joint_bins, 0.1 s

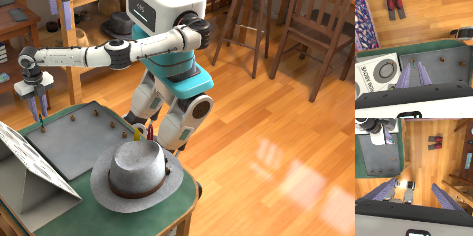R joints 131 33 -103 96 -56 97 -119, 417 -143 356, 0 0 -100, 0 -100 0, 128. L joints 89 -1 -100 37 97 -83 -42, 607 48 90, 0 0 -100, -98 -18 0, 26. Torso joints 318. Base. Camera 909 1291 1164, -46 -60 -66, -83 56 7

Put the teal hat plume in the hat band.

128 128 128 128 128 128 128 255 127 128 128 128 127 129 128 51 128 128 128 128
